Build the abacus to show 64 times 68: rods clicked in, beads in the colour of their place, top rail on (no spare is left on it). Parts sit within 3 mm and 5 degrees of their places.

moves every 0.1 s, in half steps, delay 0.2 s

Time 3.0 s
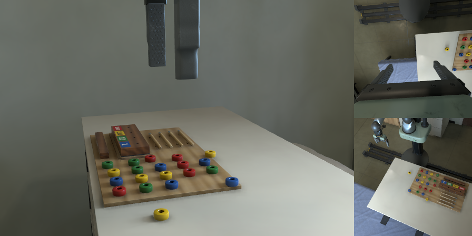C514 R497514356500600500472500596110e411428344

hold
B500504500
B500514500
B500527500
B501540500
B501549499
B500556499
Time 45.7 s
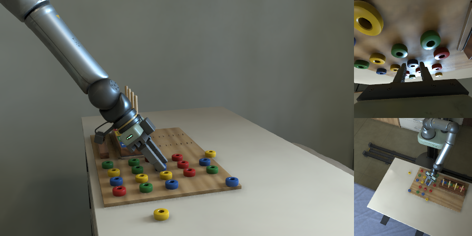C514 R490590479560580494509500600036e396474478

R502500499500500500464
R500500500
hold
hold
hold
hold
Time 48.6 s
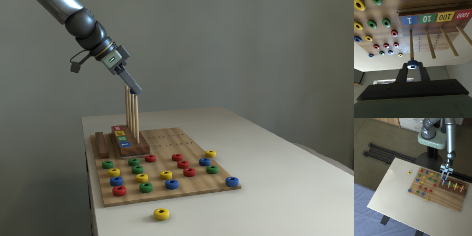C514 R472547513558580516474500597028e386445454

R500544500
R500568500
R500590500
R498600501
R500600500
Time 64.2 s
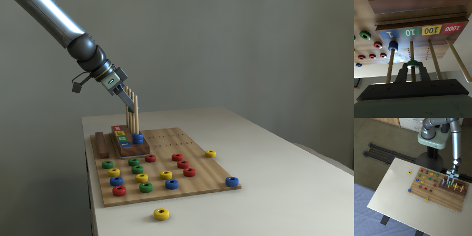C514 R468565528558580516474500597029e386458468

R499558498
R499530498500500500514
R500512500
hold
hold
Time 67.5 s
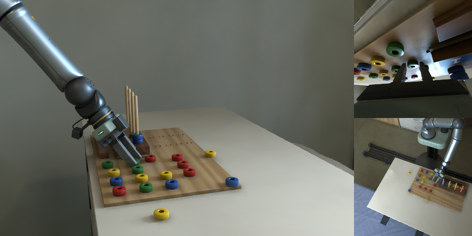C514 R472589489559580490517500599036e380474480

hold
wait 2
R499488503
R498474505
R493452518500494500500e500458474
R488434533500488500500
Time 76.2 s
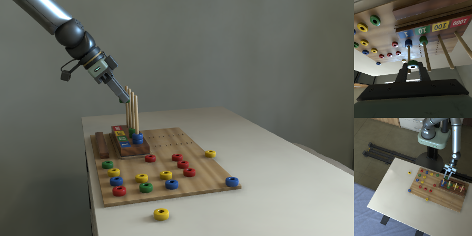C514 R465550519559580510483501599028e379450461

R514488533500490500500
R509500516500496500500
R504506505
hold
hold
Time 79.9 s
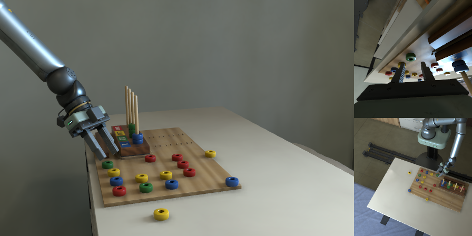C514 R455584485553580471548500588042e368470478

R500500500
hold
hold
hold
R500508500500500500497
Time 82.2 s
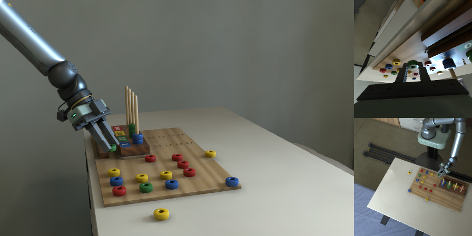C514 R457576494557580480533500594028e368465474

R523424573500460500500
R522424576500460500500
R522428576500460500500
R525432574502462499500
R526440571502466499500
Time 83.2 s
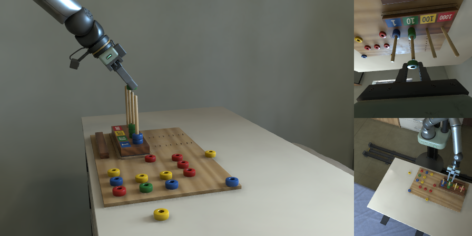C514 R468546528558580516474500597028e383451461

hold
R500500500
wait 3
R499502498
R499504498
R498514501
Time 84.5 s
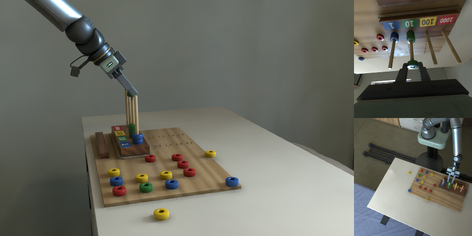C514 R468553528558580516474500597028e382454465

R500558500
R500530500500500500514
R499512498
R500504500
hold
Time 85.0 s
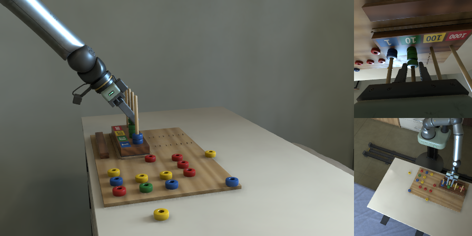C514 R468571527558580516474500597043e382464474

hold
hold
R489494496
R477490488500502500500
R471490467500508500500
R469496444500516500500
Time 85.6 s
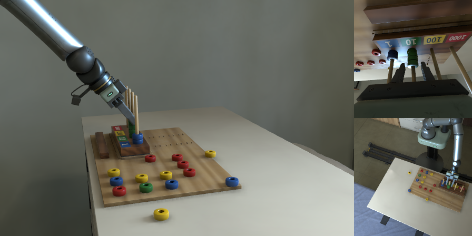C514 R465570526558580515475500597042e380463473

R481504421500524500500
R497510408500530500500
R514516400498534501500
R520518400498538501500
R527518401500540500500
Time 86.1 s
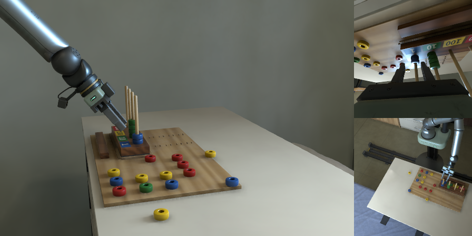C514 R462572504560580501498500600042e371461472

R532518403500540500500e525510509
R537520404500540500500e536512508
R539520403498542501500
R538518405498542501500
R538518405500544500500
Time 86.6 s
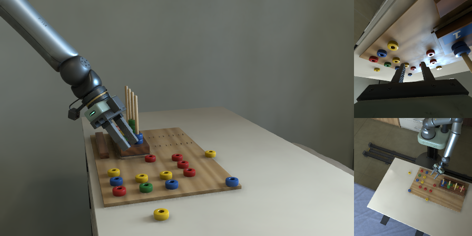C514 R472577477556580478536500593042e378465474

R536518406500546500500
R532518408500544500500
R523520422500538500500
R517518443500530500500
R510516467500516500500
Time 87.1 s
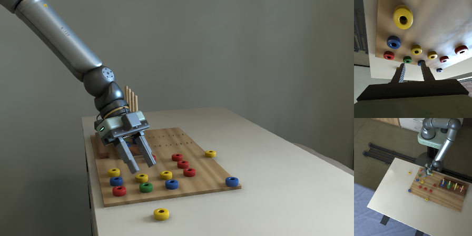C514 R480582453544580459569500573042e390469476

R503512488500506500500
R500506496
R500502500
hold
hold
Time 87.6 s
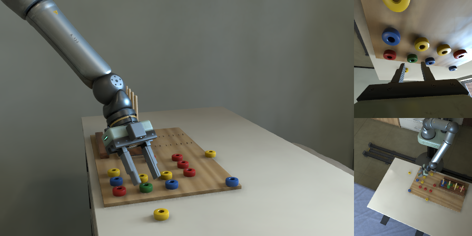C514 R482585447539580454576500564042e397473477

R500508500500500500497
R500518500500500500493
R500520500
R498518501
R498512501
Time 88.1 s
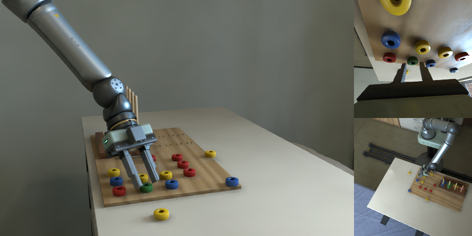C514 R482588447539580454576500565035e397475478

hold
hold
R500500500500500500465
hold
hold
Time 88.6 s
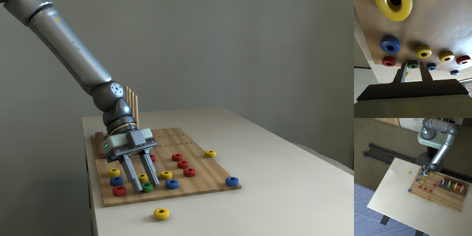C514 R482590447539580454576500565033e398476479

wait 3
R501490502
R499476509500498500500
R497462528500492500500
R493454549500484500500
R491448569498476501500
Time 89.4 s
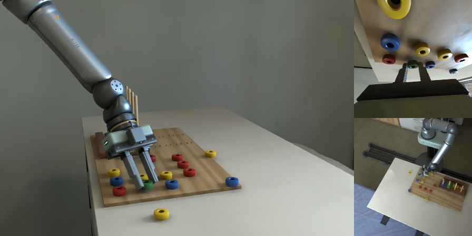C514 R482586449539580455575500566029e395472477

R487446582498472501500
R484442585499470498500
R484438583501468497500
R483434581500466500500e468452466
R485434581500464500500
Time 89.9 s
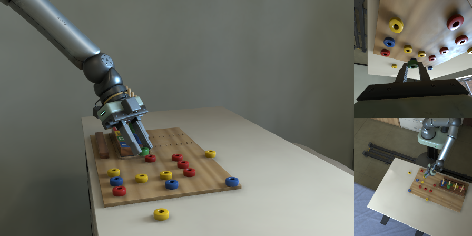C514 R478571470550580466557500582029e382463472

R485436581500464500500
R482438584500464500500
R483442586500462500500
R483446588500460500500
R483456592500460500500
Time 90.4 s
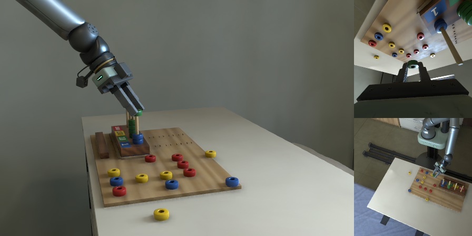C514 R474554490558580483528500596029e377453464

R485466596500460500500
R487482597500460500500
R489498592502462499500
R493510570502470499500
R496516545501480502500
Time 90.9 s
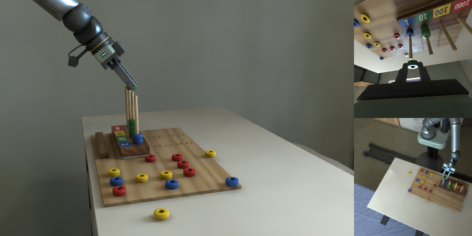C514 R469543516560580505490501599029e378449460

R498514520501490502500
R501508506
hold
R500502500
hold
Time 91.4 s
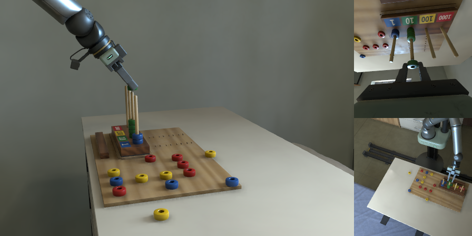C514 R468546528558580516474500596029e382451462

hold
R499502498
R499504498
R497510499
R497520499
R499542498
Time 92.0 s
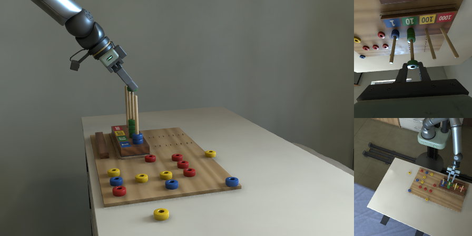C514 R468547527558580516474500597029e382452463

R500562500
R500574500
R500572500
R500552500
R500528500500500500514
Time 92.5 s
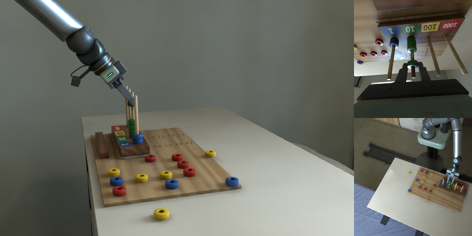C514 R468560527558580516474500597029e382458469

R500510500
R500502500
hold
hold
hold
R487496495
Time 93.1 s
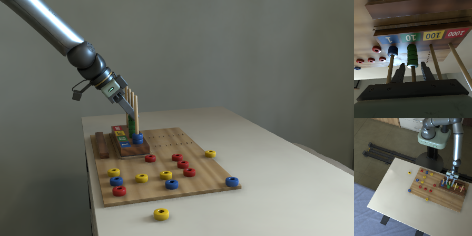C514 R468568527558580516474500597043e381463473

R474490485
R469490463
R471496438500502500500
R486504417500504500500
R509510405500506500500
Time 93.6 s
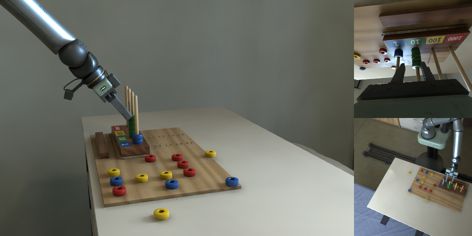C514 R462566519558580515475500597043e375458469

R539510409500506500500
R561510424500508500500
R582514447500508500500
R596518470500508500500
R601520487498510501500
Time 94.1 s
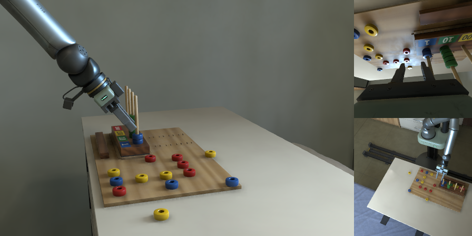C514 R471569498559580512480499598043e378455466

R603522501498510501500
R603526512500510500500
R603528517502510499500
R601530522502512499500
R595530524500512500500
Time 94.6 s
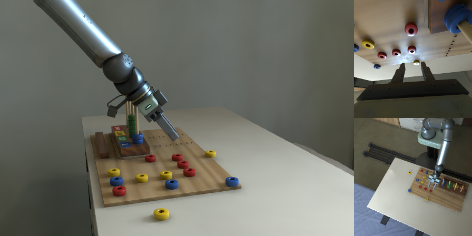C514 R500575497560580506489500599043e403464469

R582532523500510500500
R563530519502508499500e553554501
R535522511
R515514504499502498500
R503506503
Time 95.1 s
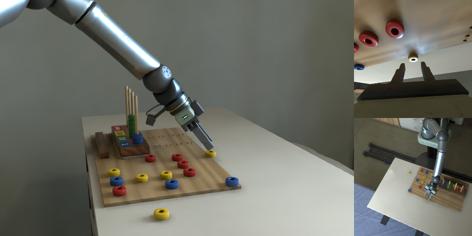C514 R523584503560580501499500600043e424481470

hold
hold
hold
R498508501500500500496
R498518501500500500493
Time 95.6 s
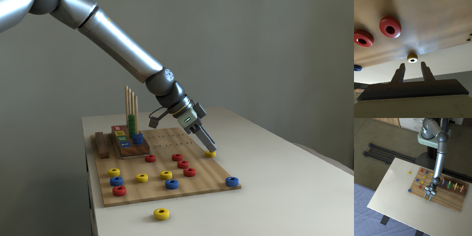C514 R523585503560580500500500600043e424483471

R500522500
R500518500
R500510500
R500504500
hold
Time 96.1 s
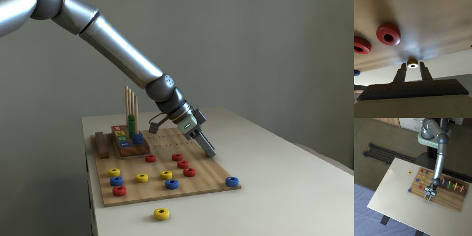C514 R523589503560580500500500600036e424486472

R500500500500500500465
hold
hold
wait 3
R497488499
R490472498500498500500
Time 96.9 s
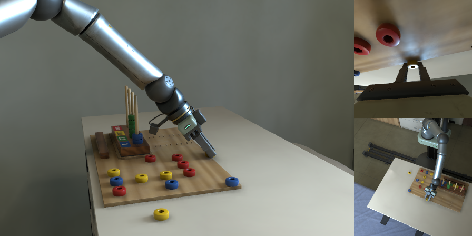C514 R523590503560580500500500600028e424486472

R471454493500496500500
R451442488500494500500
R432436494500494500500
R422438510501492502500
R424444535498492501500
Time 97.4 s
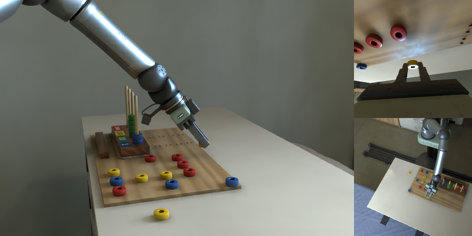C514 R517580502561580502497500600028e418476470

R429450557498492501500
R437456575500490500500
R442458584500490500500
R442462588500490500500
R440462587500490500500
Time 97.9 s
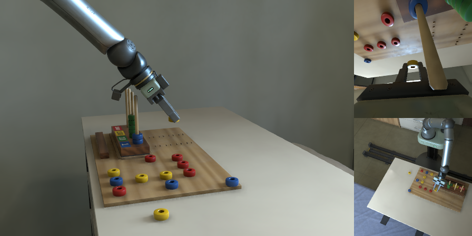C514 R495564515560580508487500599028e400463469

R435458576500490500500
R429454568500490500500
R423452555500492500500
R422454542500492500500e463474485
R438466527500494500500
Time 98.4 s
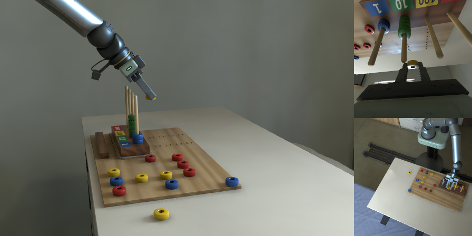C514 R477552537559580513478500598028e389460469

R458484514500496500500
R479500507
R494504502
R501504502
hold
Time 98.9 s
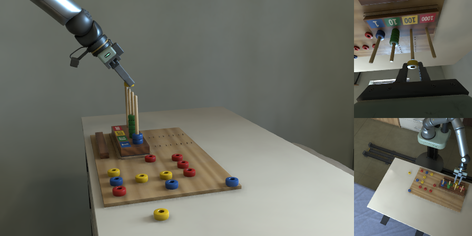C514 R464546542558580516474500597028e384457467

hold
R500502500
R499506498
R499514498
R500524500
R500546500
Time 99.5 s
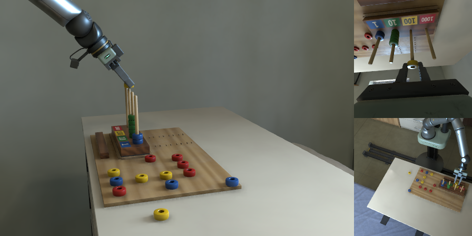C514 R464547542558580516474500597028e384457468

R500570500
R500590500
R500600500
R500598500
R500584500
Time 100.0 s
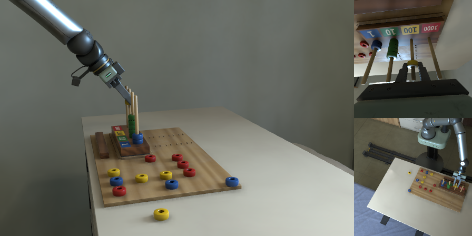C514 R464565542558580515474500597028e383468477

R500556500
R499530498500498500514
R499512498
hold
hold
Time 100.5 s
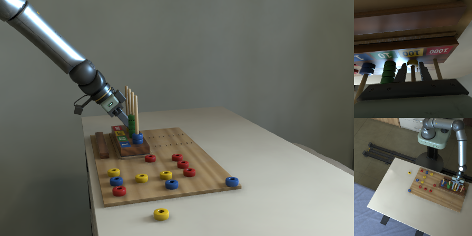C514 R464582542558580516474500596042e383477482

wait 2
R488494497500502500500
R475488487
R465482465500506500500
R465478439500510500500
R477478416500516500500
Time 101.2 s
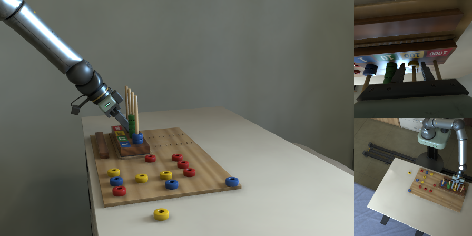C514 R461581541558580516474500597042e380475481

R495484402500520500500
R515490398500522500500
R527494397498524501500
R540498402498524501500
R551502406500524500500
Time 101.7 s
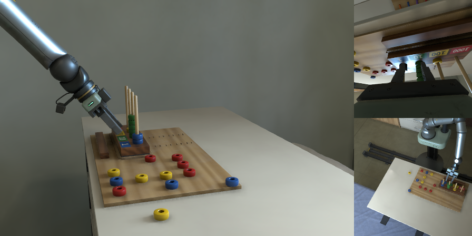C514 R458576514560580505492499600042e371465474

R557506410500526500500
R562510412500526500500
R567514417500526500500
R567514419498526501500
R567516417498526501500
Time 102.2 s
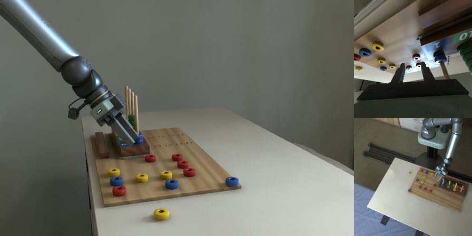C514 R474577489560580491516499599042e381465475

R565518419500526500500
R556522432500524500500
R541524448500518500500
R524518470499510498500
R510512489
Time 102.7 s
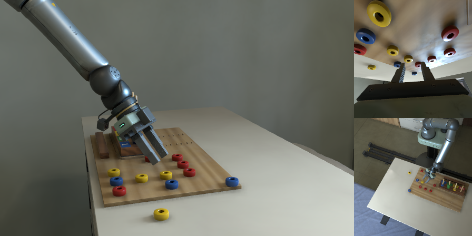C514 R491583468555580477539500592042e398470475

R501506497500502500500
hold
hold
hold
R500508500500500500497
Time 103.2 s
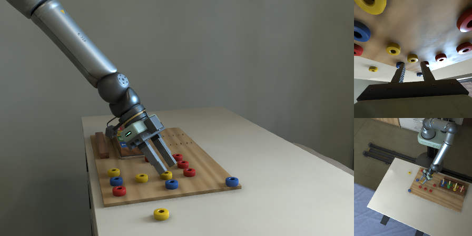C514 R493585465555580475542500591042e399472476

R500518500500500500494
R501522502
R501518502
R500512500
hold
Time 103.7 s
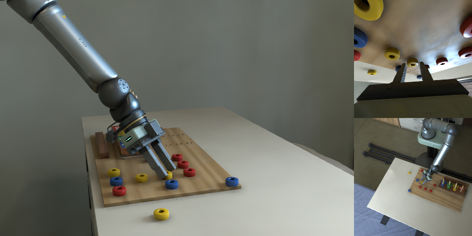C514 R493589465555580474542500591036e400475478

hold
R500500500500498500464
hold
R500500500500500500500
hold
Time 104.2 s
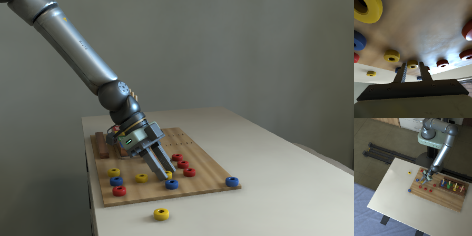C514 R493590465555580475542500591029e400476478

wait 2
R499488503
R497474508500498500500e496476486
R488462527500494500500
R479452548500490500500
R464450568500484500500
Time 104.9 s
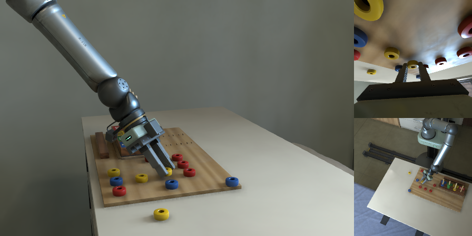C514 R493587466555580475541500591029e400473477

R453454577500480500500
R445456580500480500500
R440458578500480500500
R439458576500478500500
R439456576500478500500
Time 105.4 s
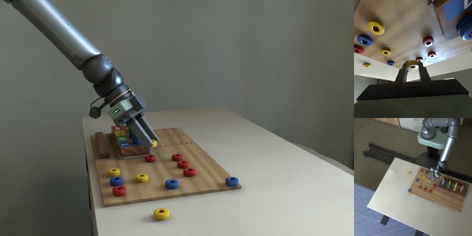C514 R480573487558580485525500597029e384462472

R442454577500478500500
R446454582500478500500
R454454585500478500500
R464454588500476500500
R478454590500476500500
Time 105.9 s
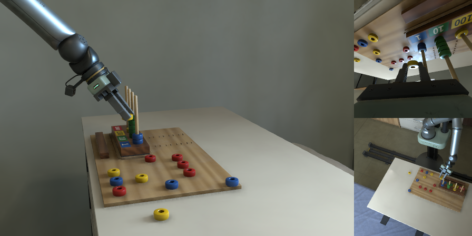C514 R465561506560580497505500600029e374456467

R493454595500476500500
R509458592500476500500
R519464585500478500500
R520476566502484499500
R516492543502488499500
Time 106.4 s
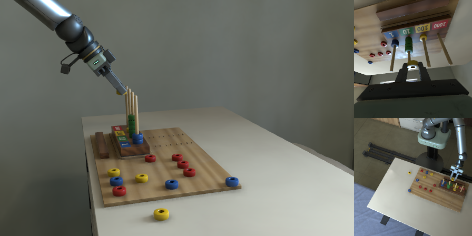C514 R461549532559580510483501598029e377455466

R507502521
R502506506
R498504501
hold
hold
